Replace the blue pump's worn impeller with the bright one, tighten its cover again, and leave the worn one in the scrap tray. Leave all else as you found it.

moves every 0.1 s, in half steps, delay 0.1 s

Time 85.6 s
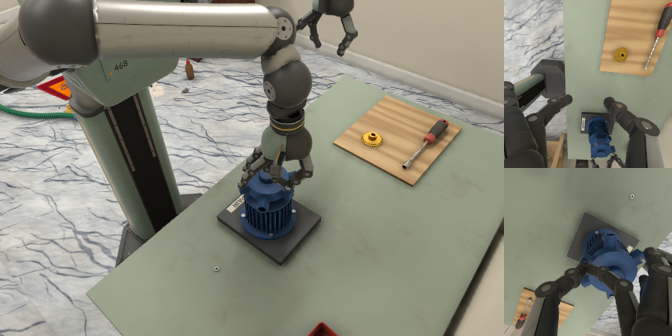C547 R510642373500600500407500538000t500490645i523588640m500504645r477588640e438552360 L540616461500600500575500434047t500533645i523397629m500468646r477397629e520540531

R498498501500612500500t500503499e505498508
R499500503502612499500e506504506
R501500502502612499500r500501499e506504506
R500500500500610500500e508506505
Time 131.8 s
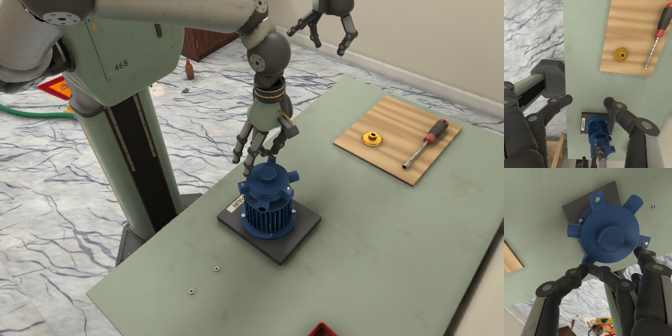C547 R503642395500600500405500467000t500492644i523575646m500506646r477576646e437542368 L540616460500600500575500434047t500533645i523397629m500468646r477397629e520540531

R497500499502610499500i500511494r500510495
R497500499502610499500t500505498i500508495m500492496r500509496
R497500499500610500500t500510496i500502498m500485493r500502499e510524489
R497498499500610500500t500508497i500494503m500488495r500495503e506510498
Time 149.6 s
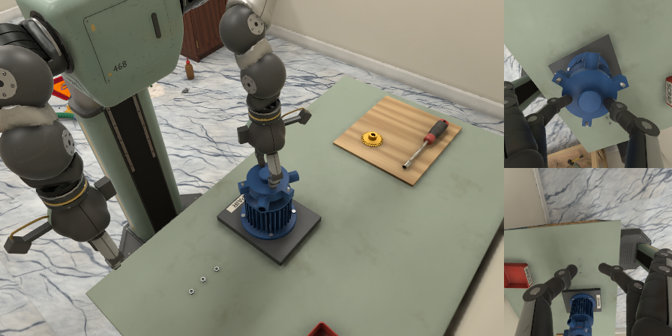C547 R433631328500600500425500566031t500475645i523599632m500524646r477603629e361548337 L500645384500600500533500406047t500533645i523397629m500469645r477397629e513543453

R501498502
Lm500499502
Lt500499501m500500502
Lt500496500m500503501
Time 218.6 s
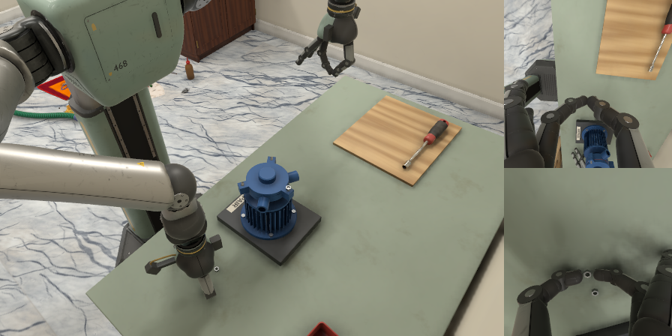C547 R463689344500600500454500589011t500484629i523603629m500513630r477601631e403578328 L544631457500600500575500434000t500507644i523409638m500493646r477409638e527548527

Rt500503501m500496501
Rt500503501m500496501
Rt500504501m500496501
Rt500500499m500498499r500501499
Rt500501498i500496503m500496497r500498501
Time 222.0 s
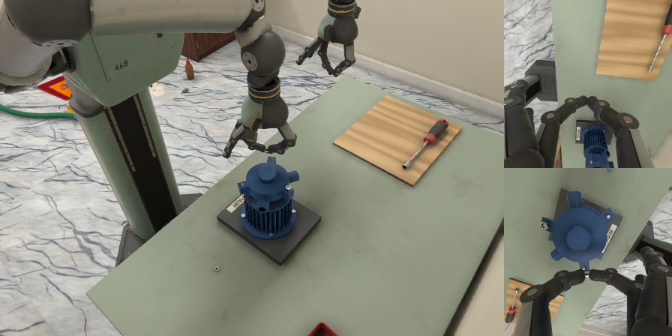C547 R502642396499600500402499519004t500487629i523583643m500509630r477582643e437545365 L544631457500600500575500434000t500507644i523409638m500493646r477409638e527548527

R500520504
R496514500
R497504499
hold
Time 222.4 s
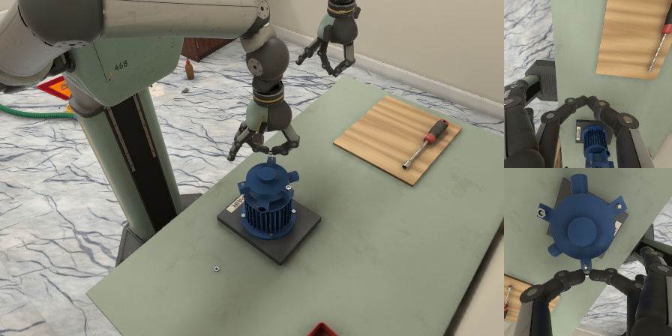C547 R502644396500600500402500518004t500487629i523583643m500509630r477582643e438547365 L544631456500600500575500434000t500507644i523409638m500493646r477409638e527548527

hold
hold
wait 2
R497504499
R498510501
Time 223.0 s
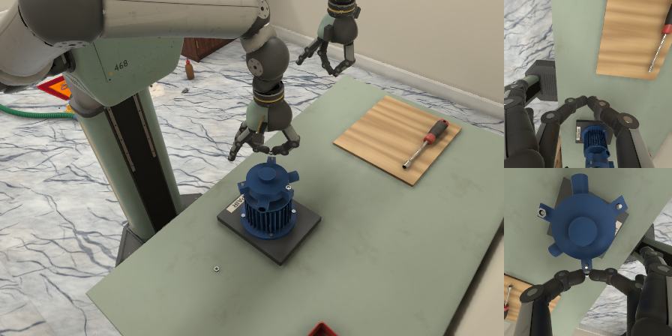C547 R502645395500600500402500519004t500487629i523583643m500509630r477582643e438547365 L544631457500600500575500434000t500507644i523409638m500493646r477409638e527548527

R498510501
R497508499
R496506498
R494506499
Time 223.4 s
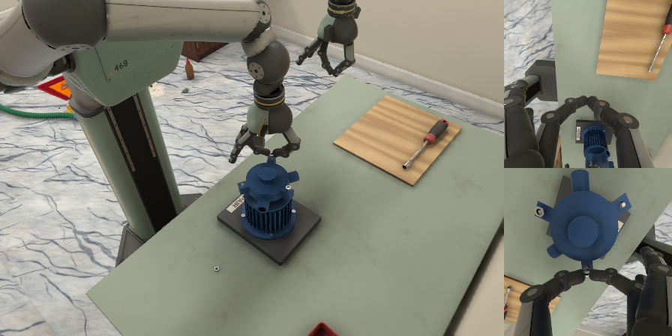C547 R503647396500600500402500519004t500487629i523583643m500509630r477582643e439548365 L544631457500600500575500434000t500507644i523409638m500493646r477409638e527548527

R496504500
R497504499
R497504499 Lm500503499
R497504499
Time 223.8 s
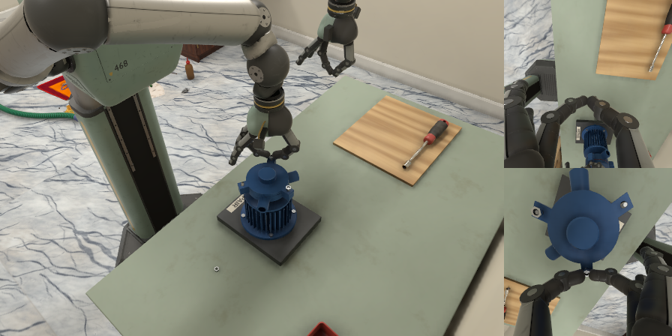C547 R503648396500600500402500519004t500487629i523583643m500509630r477582643e439549365 L544631457500600500575500434000t500507644i523409638m500493646r477409638e527548527

hold
hold
R496500500
R496498500
R496496500
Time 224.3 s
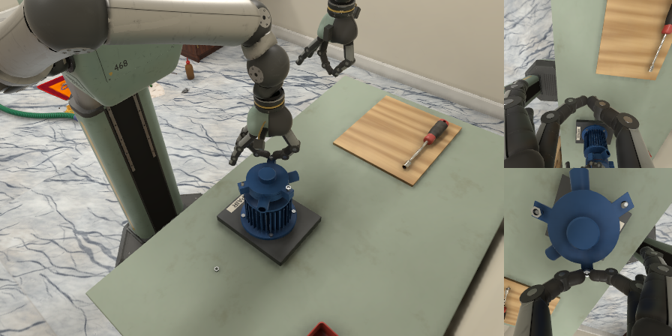C547 R503648396500600500402500519004t500487629i523583643m500509630r477582643e439549365 L544631457500600500575500434000t500507644i523409638m500493646r477409638e527548527

R496492500
hold
hold
hold
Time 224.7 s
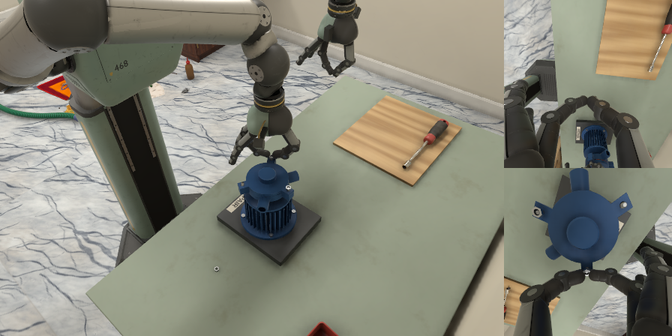C547 R503647396500600500402500519002t500487629i523583643m500506629r477582643e439548365 L544631457500600500575500434000t500507644i523409638m500493646r477409638e527548527

Rt500504498i500499501m500498500
hold
R496494500m500498500
R496488500t500504498
R496484500
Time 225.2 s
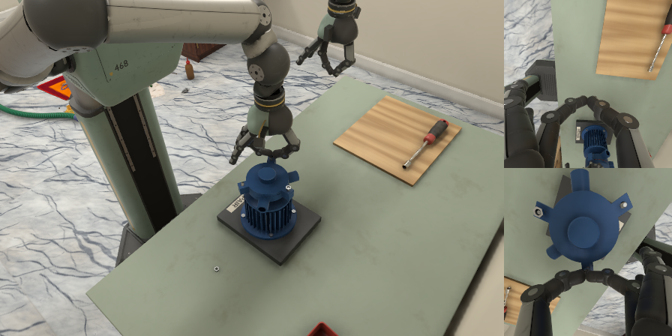C547 R503646396500600500402500519000t500489628i523582643m500504628r477582643e439548365 L544631457500600500575500434000t500507644i523409638m500493646r477409638e527548527

R497486499t500502500i500501499m500500501r500501500
Ri500504498r500504498
Ri500506497m500499500r500506497
Rt500502499i500506496r500506497
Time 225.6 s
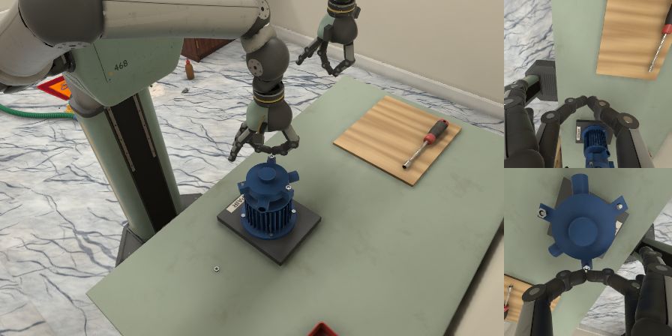C547 R502644395500600500402500519000t500490629i523584642m500505629r477584642e438547365 L544631457500600500575500434000t500507644i523409638m500493646r477409638e527548527

R491496494500502500500t500501499i500505497m500499500r500505497
R483492480500506500500t500497500i500508495m500505501r500507495
R470490460500512500500t500492501i500512492m500512501r500511492
R454494439500520500500t500490501i500511491m500514501r500512491
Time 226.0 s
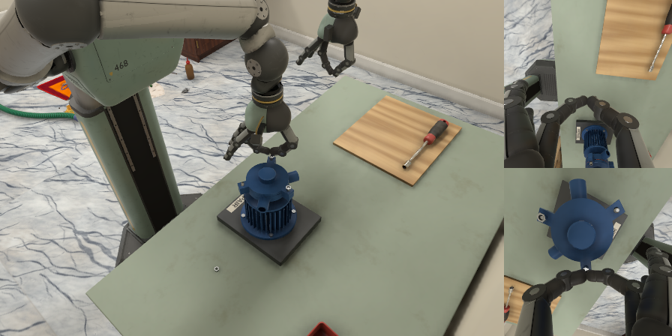C547 R500643393500600500402500522000t500489629i523593637m500507630r477592638e435546361 L544631457500600500575500434000t500507644i523409638m500493646r477409638e527548527

R441500424500526500500t500492500i500506495r500509493
R434502416500528500500i500504496
R431502411500530500500
R433502410500530500500i500504496e427504449
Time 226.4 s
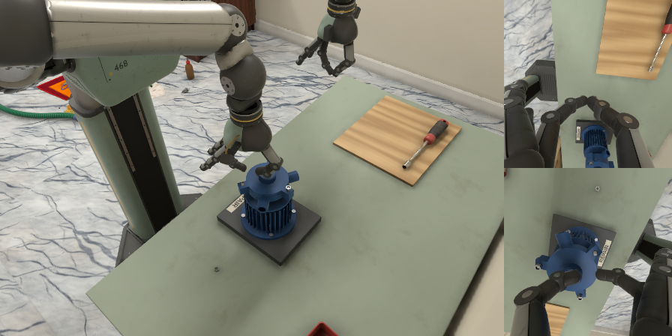C547 R486644374500600500410500543021t500480629i523599632m500519631r477602629e420547348 L544631456500600500575500434000t500507644i523409638m500493646r477409638e527548527

R435508414500530500500i500502498e431506456
R434516416500530500500e434516457
R441534424500526500500e446526461
R455564441500520500500i500502498
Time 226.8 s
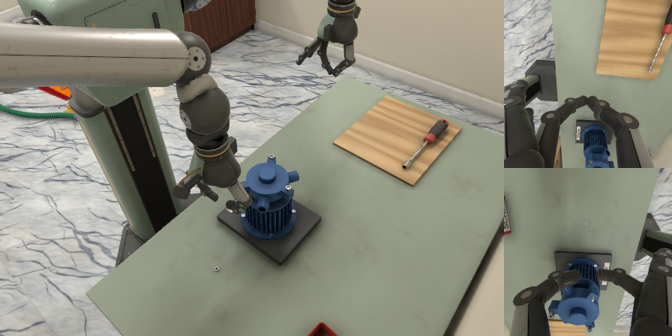C547 R475646358501600500420500559022t500479629i523598633m500519631r477603629e405550338 L544631457500600500575500434000t500507644i523409638m500493646r477409638e527548528

R470588460498512501500i500505496
R483602480498506501500
R495598496
R498590501e526548493
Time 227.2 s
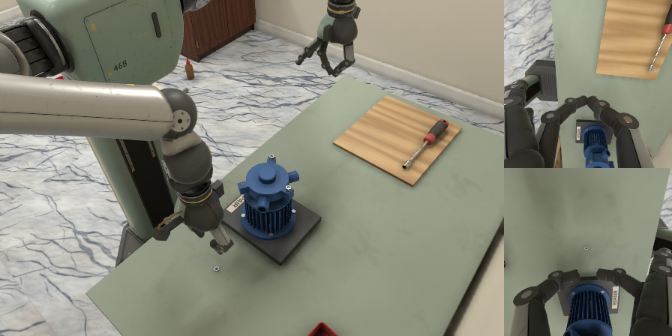C547 R469669350500600500425500566022t500479629i523601631m500519631r477603629e406562333 L544631456500600500575500434000t500507644i523409638m500493646r477409638e527548528

R498574501i500502498
R498552501
R497532499
Ri500503498
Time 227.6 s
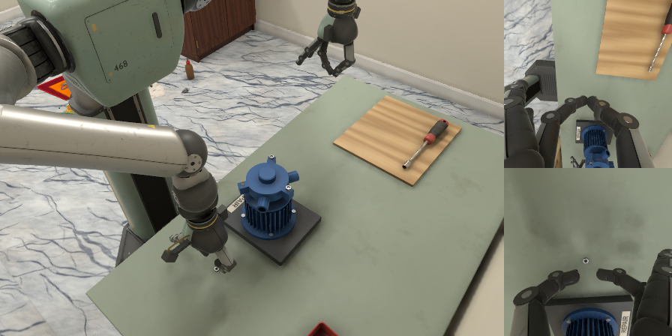C547 R469681351500600500425500566022t500479629i523601631m500519631r477603629e410569332 L544631457500600500575500434000t500507644i523409638m500493646r477409638e527548528

R498500501
Ri500502498
hold
hold
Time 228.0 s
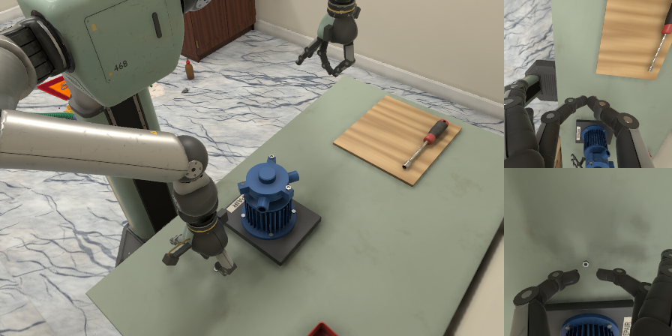C547 R469681351500600500425500566022t500479629i523603629m500519631r477603629e410569332 L544631457500600500575500434000t500507644i523409638m500493646r477409638e527548528

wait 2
R498504501500510500500
R500508500500520500500
R502512499500526500500
R502514499500532500500
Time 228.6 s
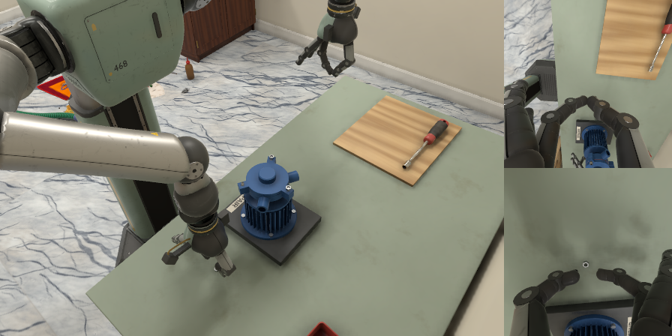C547 R470683350500600500431500573022t500479629i523603629m500519631r477603629e410571332 L544631457500600500575500434000t500507644i523409638m500493646r477409638e527548528

R502518499500530500500
R500520500500526500500
R500518500499516498500
R498516501
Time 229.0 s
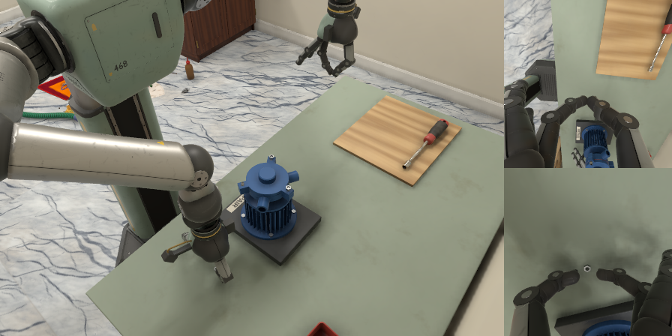C547 R470687350499600500448500585022t500479629i523603629m500519631r477603629e411575332 L544631457500600500575500434000t500507644i523409638m500493646r477409638e527548528

R497514499
R497512499
hold
Rr500499501
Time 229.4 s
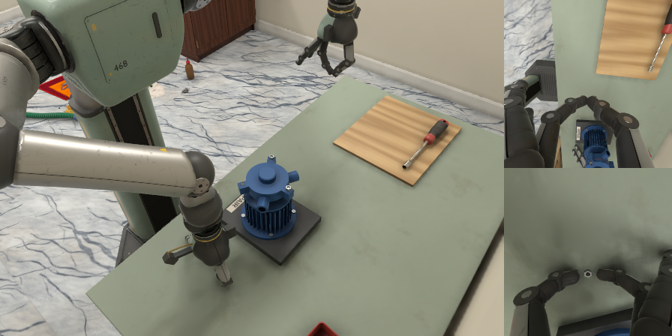C547 R471689350500600499449501586022t500479629i523603629m500519630r477603629e412577332 L544631457500600500575500434000t500507644i523409638m500493646r477409638e527548528

Lm500504498
Rm500500501
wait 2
Rt500503500m500497501r500500499
Rt500505500m500496501 Lm500503499
hold
Rt500504500m500495500r500501499
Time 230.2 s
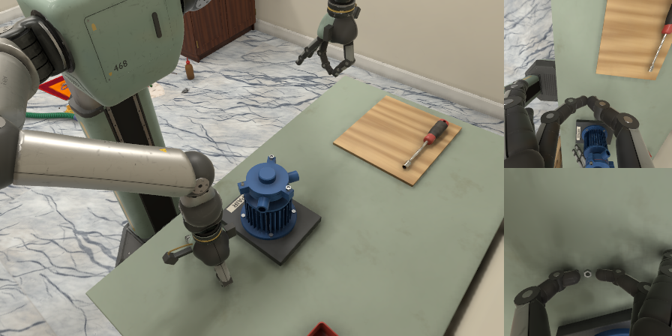C547 R470689350500600500449500586017t500482629i523603629m500517630r477601630e412577332 L544631457500600500575500434000t500507644i523409638m500493646r477409638e527548527

Rt500503500m500495500
Rt500503500
Rt500503500m500496500
R498504501500500500500t500503501m500496501
